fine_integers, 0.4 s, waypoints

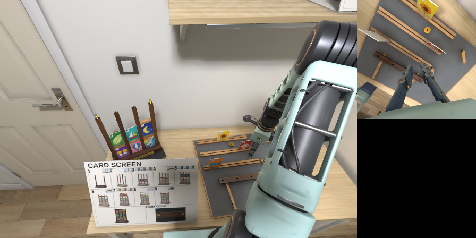R 442 -244 126, -1 0 -100, 80 -60 0, 24. Base. Camera 0 131 830, 69 -4 -72, -5 -100 0
44232,-24406,12561,-28045,-14098,72,2418,0,0,0

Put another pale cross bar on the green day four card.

43405,-34799,7144,-29285,-11293,42,2418,1,-7,-1
